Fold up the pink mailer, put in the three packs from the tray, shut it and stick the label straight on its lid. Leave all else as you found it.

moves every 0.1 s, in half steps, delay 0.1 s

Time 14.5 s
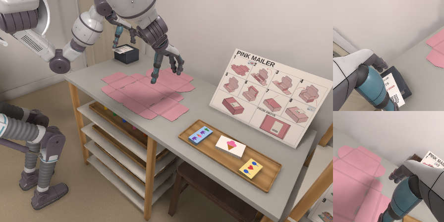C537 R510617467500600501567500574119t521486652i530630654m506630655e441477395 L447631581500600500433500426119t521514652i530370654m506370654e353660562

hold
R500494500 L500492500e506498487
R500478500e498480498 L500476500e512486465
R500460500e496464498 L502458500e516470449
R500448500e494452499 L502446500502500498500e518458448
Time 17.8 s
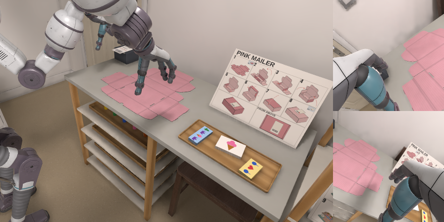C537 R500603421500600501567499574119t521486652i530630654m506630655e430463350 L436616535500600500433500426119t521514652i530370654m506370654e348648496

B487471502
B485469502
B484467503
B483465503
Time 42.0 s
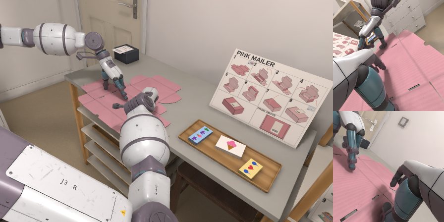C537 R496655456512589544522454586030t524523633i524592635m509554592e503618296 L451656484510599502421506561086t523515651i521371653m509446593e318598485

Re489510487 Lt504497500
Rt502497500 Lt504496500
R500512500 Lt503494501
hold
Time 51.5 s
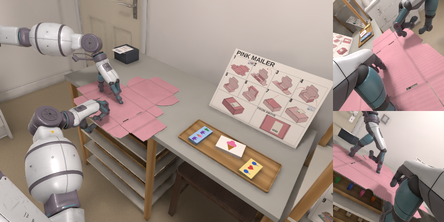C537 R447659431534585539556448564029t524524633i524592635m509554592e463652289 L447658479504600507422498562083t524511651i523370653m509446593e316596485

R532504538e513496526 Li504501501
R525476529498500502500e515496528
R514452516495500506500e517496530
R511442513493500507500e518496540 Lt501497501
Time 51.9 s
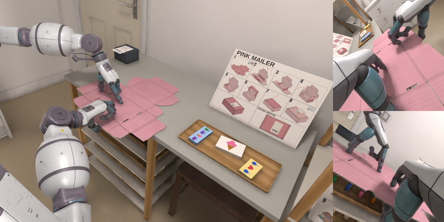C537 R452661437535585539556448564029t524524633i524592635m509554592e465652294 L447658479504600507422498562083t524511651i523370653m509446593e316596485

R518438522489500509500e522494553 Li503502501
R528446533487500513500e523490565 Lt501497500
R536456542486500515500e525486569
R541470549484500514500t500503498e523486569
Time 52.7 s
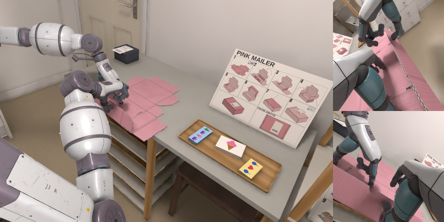C537 R463647449521595524562468571029t524524634i524592635m509554592e473648316 L447658479503600507422498562083t524511651i522369652m509446593e316596485

R525520527491500507500
R514514516496500504500 Lt500497501i503505502
hold
Rt500501500
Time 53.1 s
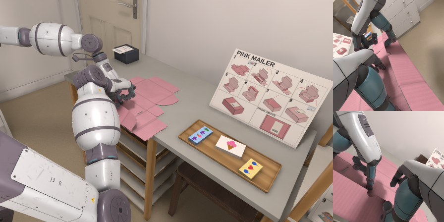C537 R467649454516597518564476573028t524525632i524592635m509554592e475646322 L447658479503600507422498562083t524512651i521370652m509446593e316596485

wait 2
Lt500497501i505506502
Li505507503
Rt500500501 Li505509503
Li505510503
R506510505 Li505511503
Li505512504
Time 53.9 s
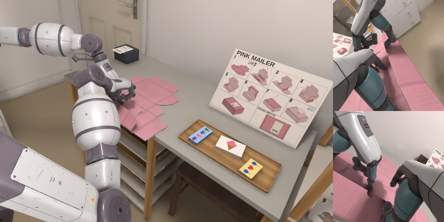C537 R467649454516597518564476573029t524524633i524592635m509554592e475646322 L447658478504600507421499562084t523512651i521370652m509446593e316597485

Li505514504
Lt499496501i505515505
Li505516505
Rt501500501 Li505516505
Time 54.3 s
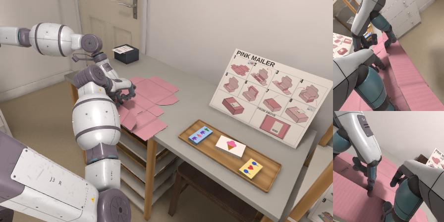C537 R468649454516597518564476573029t524524633i524592635m509554592e475646322 L447658478504600507421499562083t523513651i521372653m509446593e316597485

hold
Li505515504
hold
Li505514503
hold
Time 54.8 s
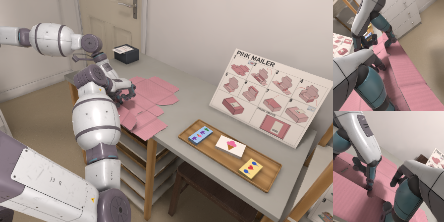C537 R468649454516597518564476573029t524524633i524592635m509554592e475646322 L447658478505600507421499562083t523513651i522373654m509446593e316597485

hold
hold
hold
L494530501i504514504
L496532502i504514504
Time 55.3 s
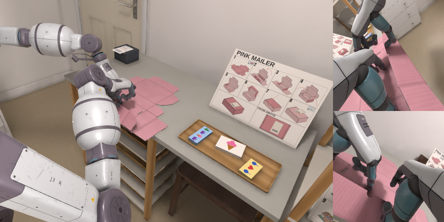C537 R468649454516597518564476573029t524524633i524592635m509554592e475646322 L447657478505600506422500562082t523512651i523374653m509446593e315597485

Lt499496500
hold
hold
hold
L496532502
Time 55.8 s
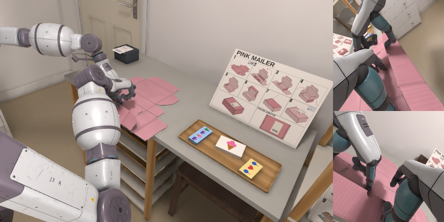C537 R468649454516597518564476573029t524524633i524592635m509554592e475646322 L447657478505600506422500562082t523512651i522374654m509446593e316597485

Li503514503
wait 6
Li503514503
Rt501499501
hold
hold
hold
Rt502500500
Li502514504
hold
Li502514503
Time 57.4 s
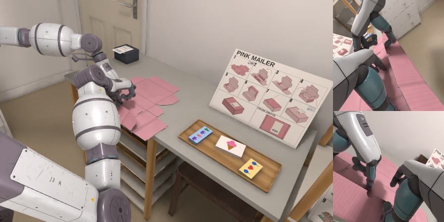C537 R468649454516597518564476573029t524524633i524592635m509554592e475646322 L447657478505600506422500562082t522512651i522374654m509446593e316597485

Lt499496501
Li503513503
hold
Rt502500501
Li503513503
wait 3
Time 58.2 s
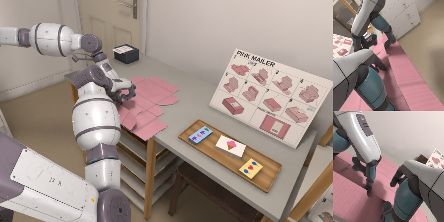C537 R468649454516597518564476573029t525524633i524592635m509554592e475646322 L447657478505600506422500562081t522512651i522374654m509446593e316597485

hold
hold
hold
hold
hold
hold
hold
Rt502499501
hold
hold
hold
hold
hold
hold
Rt502500501 Li504513503
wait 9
Li503514503
hold
hold
hold
R484498482507502495500t500496506i499503505
R467486456511502489500t498491513i498503508
R457476433509494493500t497485518i498508514e501504438
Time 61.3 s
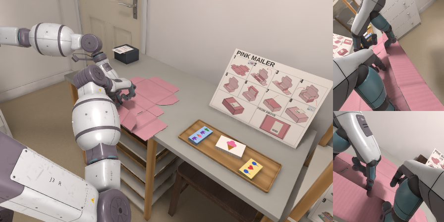C537 R467648453517597520564474572030t525524635i524594637m509554593e474646321 L447657478505600506422500562081t523512651i522374654m509446593e316597485

R462472423502486498500t495489514i498509514e522488432
R479478413496474504500t499494507i499507509
R494490409491466505500t499498502i500504504
R510500409491462505500t502500500
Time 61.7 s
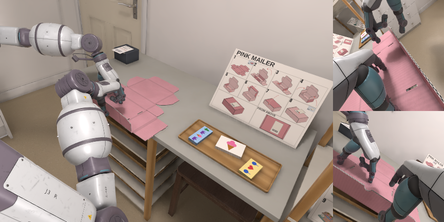C537 R459642438518595525556470577051t521509653i521605654m509554593e478645306 L447657478505600506422500562081t523512651i522374653m509446593e316597485

R518506409494460503500t500501499
R520510412496458504500e570392355
R520512412496458504500e568372357 Li502514503
R522518414496460504500e559360366
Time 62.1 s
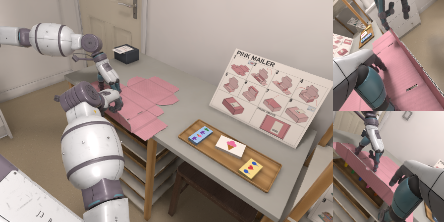C537 R461642419510596524533474591050t522510653i522606655m509554593e491629279 L447657478505600506422500562081t523512651i522374654m509446593e316597485

R521526420498462504500e543364382
R516550445498474504500e519412420
R513572475498486504500e501466458
R526566499498492504500
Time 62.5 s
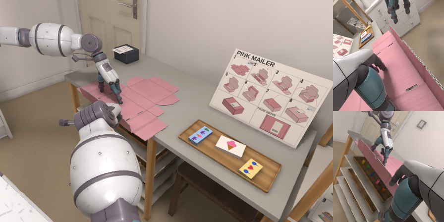C537 R464647404504597524510475596051t521510653i522607655m509554593e499605257 L447657478505600506422500563081t522512651i522374653m509446593e316597485

R545542513500492502500
R558518525500492500500
R559506535500490500500
R553498546500488502500
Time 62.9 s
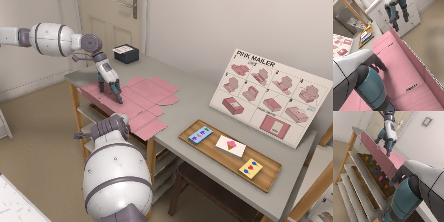C537 R471657405501597524504476597051t522510653i522607655m509554593e500602256 L447657478505600506422500563081t522512651i522374653m509446593e316597485

R544496553498488502500
R531494562494486499500
R519492568490484499500
R502490571482482498500i499502499
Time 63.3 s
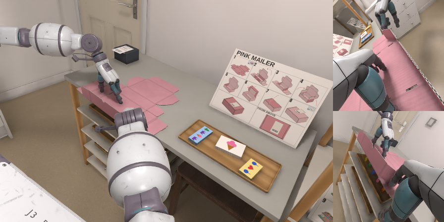C537 R480656415499597523495477597050t522510653i522605655m509554593e505601266 L447657478505600506422500563081t522512651i522374653m509446593e316597485

R490488567476478497500
R475488562474472497500
R464490556476470495500
R451492543484468496500
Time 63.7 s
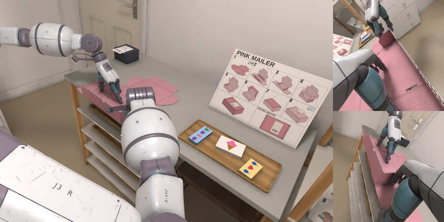C537 R478653427498600508479492597051t522510653i521607654m509554593e510605287 L447657478505600506422500563081t522512651i522374653m509446593e316597485

R447494528490470497500
R451498511496474500500
R460500502498478502500i501500501
R478502500500486502500e503496508
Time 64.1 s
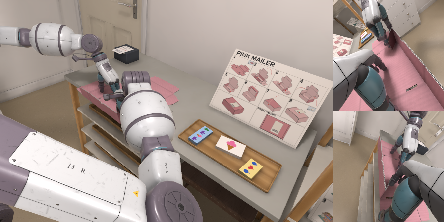C537 R468651433500600500459500591051t522510653i521607654m509554593e511607302 L447657478505600506422500563081t522512651i522374653m509446593e316597485

hold
hold
hold
hold
hold
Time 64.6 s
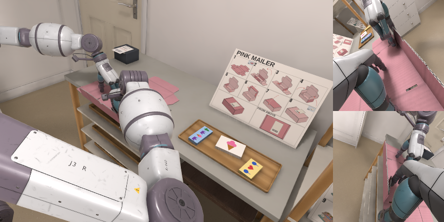C537 R465651432500600500453500588051t522510653i522607655m509554593e512606303 L447657478505600506422500563081t522512651i522374653m509446593e316597485

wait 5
R504504502498502500500
R524504505498512500500i500500499
R546506505500522500500
R561508491504530500500
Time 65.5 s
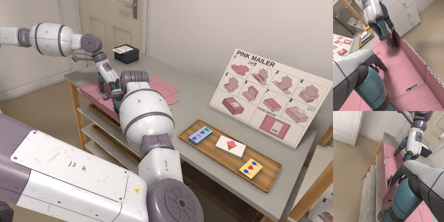C537 R468651433500600500458500591051t522510653i522607654m509554593e512606302 L447657478505600506422500563081t522512651i522374653m509446593e316597485

R563512475510534503500 Li503514503
R552512466514532504500
R536512468516524504500
R520508480512512501500 Li503514504
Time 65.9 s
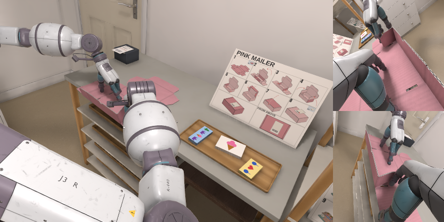C537 R479653428498600507480493598051t521510653i522607654m509554593e511605290 L447657478505600506422500563081t522512651i522374653m509446593e316597485

Lt498496500
Li503513503
hold
hold
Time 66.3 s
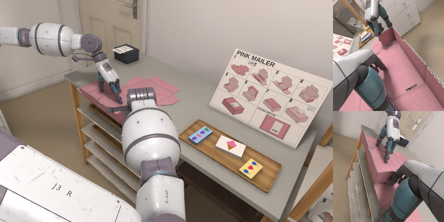C537 R480653426498599511483489598051t521510653i522607654m509554593e510604283 L447657478505600506422500562081t522512651i522374654m509446593e316597485

hold
hold
R506504505
hold
hold
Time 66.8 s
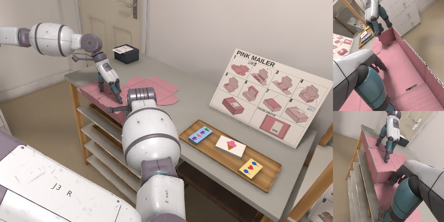C537 R481653426498599511483489598051t521510653i522607654m509554593e510604283 L447657478505600506422500562081t522512651i522374654m509446593e316597485

hold
hold
R512498485506492503500t500502499i500495496
R524494466513482506500t501506494i501491491
R538490450517474508500t502510485i502490486
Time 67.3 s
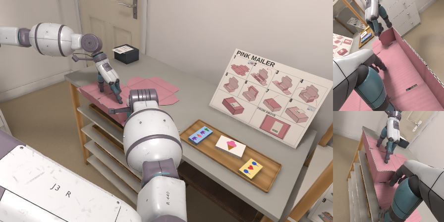C537 R482653424497599513479486597047t522511652i522603652m509554593e510603282 L447657478504600506422500562081t522511651i522374654m509446593e316597485

R540488446521470510500t502511482i501495492
R544488447523470511500t501505490i501497492
R542496450523472511500t501504494i500499500
R534516462523474513500t500501497i501497495
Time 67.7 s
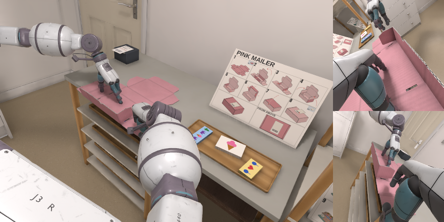C537 R489650413487596527461470587031t524523636i524594639m509554593e511592267 L447657478505600506422500562081t522512651i522374654m509446593e316597485

R523538474523476513500t500501498
R511560491523484513500
R501568508519490512500e469570509
R495556530511494509500e479562528
